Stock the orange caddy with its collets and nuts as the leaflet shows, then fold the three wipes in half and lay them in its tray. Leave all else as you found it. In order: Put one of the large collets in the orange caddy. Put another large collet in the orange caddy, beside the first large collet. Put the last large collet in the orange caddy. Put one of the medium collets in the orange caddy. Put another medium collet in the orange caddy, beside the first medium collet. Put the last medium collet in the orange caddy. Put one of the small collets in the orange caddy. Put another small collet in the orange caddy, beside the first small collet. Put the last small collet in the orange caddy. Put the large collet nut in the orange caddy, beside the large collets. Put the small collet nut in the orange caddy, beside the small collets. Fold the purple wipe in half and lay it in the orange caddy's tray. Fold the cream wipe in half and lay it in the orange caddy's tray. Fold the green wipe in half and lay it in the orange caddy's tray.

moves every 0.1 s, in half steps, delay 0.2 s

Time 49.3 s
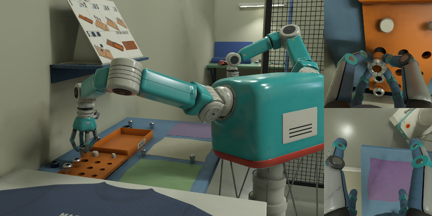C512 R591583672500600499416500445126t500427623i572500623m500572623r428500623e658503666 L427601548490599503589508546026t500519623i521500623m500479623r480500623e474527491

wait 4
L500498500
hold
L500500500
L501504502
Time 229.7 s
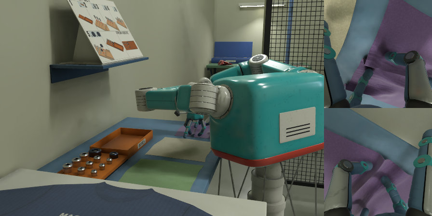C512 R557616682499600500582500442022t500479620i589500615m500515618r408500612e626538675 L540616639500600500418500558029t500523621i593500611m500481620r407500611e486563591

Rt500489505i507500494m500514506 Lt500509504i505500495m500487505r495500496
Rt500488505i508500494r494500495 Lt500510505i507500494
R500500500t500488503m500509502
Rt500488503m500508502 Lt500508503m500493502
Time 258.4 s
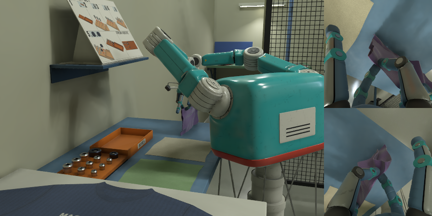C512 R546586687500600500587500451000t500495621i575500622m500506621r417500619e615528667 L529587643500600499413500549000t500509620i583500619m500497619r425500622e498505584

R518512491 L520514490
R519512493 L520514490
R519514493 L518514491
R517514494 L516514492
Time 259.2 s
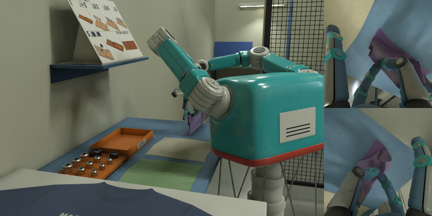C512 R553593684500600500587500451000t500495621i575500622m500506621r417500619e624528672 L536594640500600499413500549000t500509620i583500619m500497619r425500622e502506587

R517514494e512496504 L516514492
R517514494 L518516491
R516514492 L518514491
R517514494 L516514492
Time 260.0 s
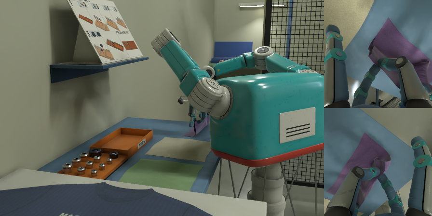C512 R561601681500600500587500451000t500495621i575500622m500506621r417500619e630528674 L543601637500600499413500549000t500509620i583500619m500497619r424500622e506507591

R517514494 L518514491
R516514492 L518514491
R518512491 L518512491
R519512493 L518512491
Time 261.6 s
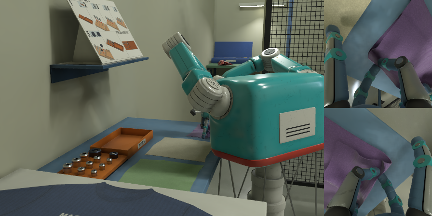C512 R574613675500600500587500451000t500495621i575500622m500506621r417500619e641530678 L557613632500600500413500549000t500509620i583500619m500497619r424500622e517511598

Rt500492501i514500492m500505500r491500493 Lt500506501i509500493m500492502r488500494
Rt500484502i515500491m500514502r493500495 Lt500512502i507500495m500483504r485500491
Rt500484503i515500490m500516503r490500492 Lt500513503i510500492m500482505r486500491
Ri510500492m500512502r493500494 L502498499t500508502i507500494m500488503
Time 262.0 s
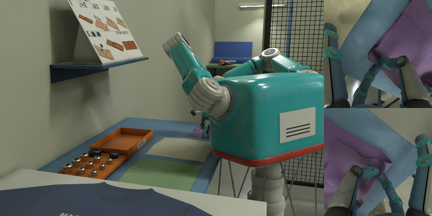C512 R574613675500600500587500451003t500491621i584500617m500508620r413500616e641530678 L557613632500600499413500549005t500512621i588500616m500493619r417500618e517511598

Rt500496500i506500495
Rr497500497 Li503500497r497500497
Rr498500498 Li502500498r497500497
Lr497500497
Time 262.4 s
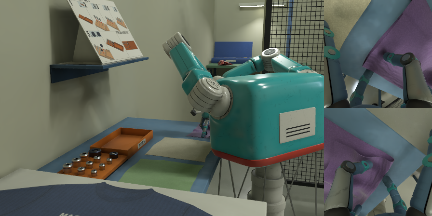C512 R574613675500600500587500451031t500478623i596500609m500522623r407500611e641530678 L557613632500600499413500549030t500522623i593500611m500479623r407500612e517511598

Lr497500497
Rr498500498 Li502500498
hold
Rr498500498 Li502500498r494500495
Rr496500496 Li504500496
Lr497500497
Lr498500498
R502496499t500497500m500503500 Lt500503500m500496500
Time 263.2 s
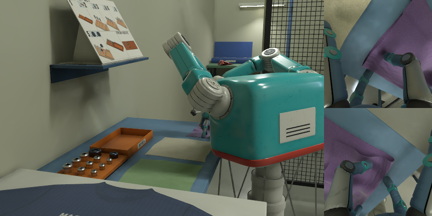C512 R574613675500600500587500451031t500478623i596500609m500522623r408500613e641530678 L557613632500600499413500549030t500522623i592500612m500478623r405500609e517511598

R502494499 L501494497r498500498
R502492499 L501492497r497500497
R502488499 L502488499
R499484498 L500484500
R499478498 L500478500r498500498
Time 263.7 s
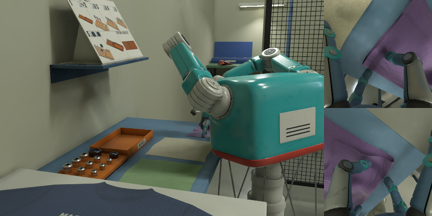C512 R575612675500600500587500451036t500475623i596500609m500525623r408500612e641530678 L557613632500600499413500549037t500525623i592500612m500475623r406500610e517510598

R497474499 L497474499
R492474503 L489474502
R481478507 L483478506
R471486511 L473488510
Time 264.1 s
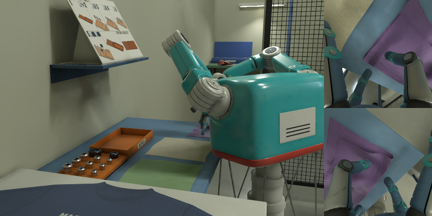C512 R574608675500600500587500451037t500475623i596500608m500525623r408500612e642528677 L557609632500600499413500549037t500525623i592500612m500475623r406500611e516508596

R468494513 L465494513r498500498
R465498513 L464498514
R464498514 L462498515
R464498514 L464500514r498500498
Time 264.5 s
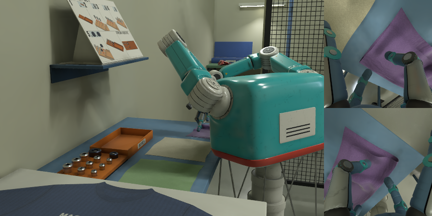C512 R569606678500600500587500451037t500475623i596500608m500525623r408500612e637529677 L551606634500600499413500549037t500525623i592500612m500475623r407500611e511508594

R464498514 L464498514
R464498514 L464498514
R464498514 L464500514r498500498
R464498514 L464498514r496500496
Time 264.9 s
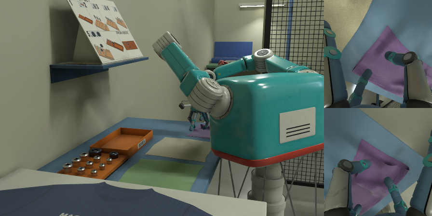C512 R560606681500600500587500451037t500475623i596500608m500525623r408500612e630532675 L543606638500600499413500549037t500525623i592500612m500475623r408500612e506510593

R465500515 L465498513
R466502514 L465502513
R467504512 L467506512
R477514508 L477514508
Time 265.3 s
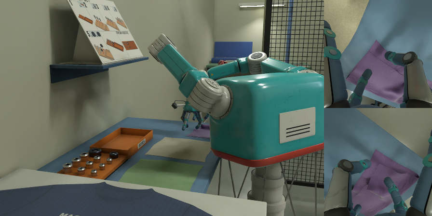C512 R552606685500600500587500451037t500475623i596500608m500525623r408500612e622535673 L535607641500600499413500549037t500525623i592500612m500475623r408500612e502513592

R488524503 L488524503
R497526502 L497526502
R500522500 L500522500502500499500
R501518497 L502516499
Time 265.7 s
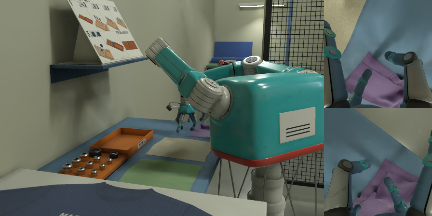C512 R547610687500600499587500451037t500475623i596500608m500525623r408500612e616540670 L530611643500600499413500549037t500525623i592500612m500475623r408500612e499516592

R501512497 L502512499
R502506499 L502508499
R502504499 L501504497
R503500498 L501502497
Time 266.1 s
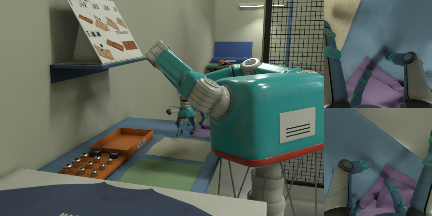C512 R547615687500600500587500451037t500475623i596500608m500525623r408500612e615543670 L529615643500600500413501549037t500525623i592500612m500475623r408500612e499519594

L503502498
R505498497m500501501 L507502496
R510498496 L510500494
R513498494 L513502494
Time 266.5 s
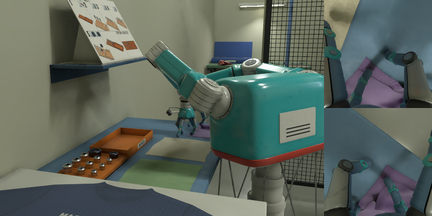C512 R547615687500600500587500451036t500475623i596500608m500524622r408500612e615543670 L530616643500600500413500549037t500525623i592500612m500475623r408500612e499519594

R515498493m500503501 L515502493
R513498494 L516502492t500498499
R514498496m500504501 L518502491t500497499m500498501
R514498496m500505502 L518502491m500497501
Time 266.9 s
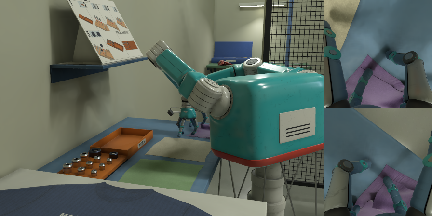C512 R549615686500600500587500451034t500475623i596500608m500523622r408500612e618542672 L531615642500600500413500549037t500527624i592500612m500476623r408500612e500518594

R513498494m500506502 L516500492t500497499m500496501
R513498494 L515500493m500495501
R511498495m500506502 L512500492
R508498497m500507502 L510500494m500494502
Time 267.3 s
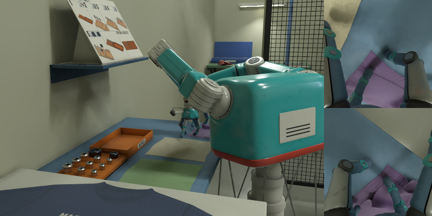C512 R552615685500600500587500451035t500475623i596500608m500523622r408500612e620541673 L534616641500600500413500549034t500526623i592500612m500478622r408500612e502517595

R505498497 L508500495t500499500m500493502
Rm500507502
Lm500492503
Lt500500501
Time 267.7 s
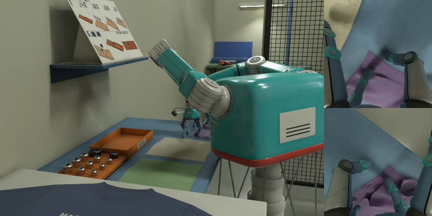C512 R553615685500600500587500451036t500475623i596500608m500524623r408500612e622540673 L536616641500600500413500549033t500524622i592500612m500477622r408500612e502517595

Rm500507502 Lm500492503
R502498499t500498500m500509502 Lt500503501m500489503
R502496499m500509502 L502496496m500489502
R502494499m500509502 L502494496t500504500m500488502
R502494499 Lt500502500
